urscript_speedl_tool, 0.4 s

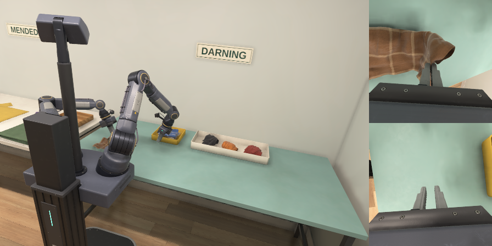R -111 720 1369, -35 93 13, 33 0 94, 18. L -435 751 1457, 43 89 -16, 83 -46 -31, 3. Base. Camera 861, 3 40 92, 100 -8 0

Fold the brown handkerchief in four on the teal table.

speedl(in_tool([0.001, 0.000, 0.000, 0.00, 0.00, 0.00]), a=5) # right
rq_move(214) # right
speedl(in_tool([-0.001, -0.016, -0.012, -0.05, 0.01, 0.00]), a=5) # left
rq_move(245) # left
set_base([0.000, 0.000, 0.000])
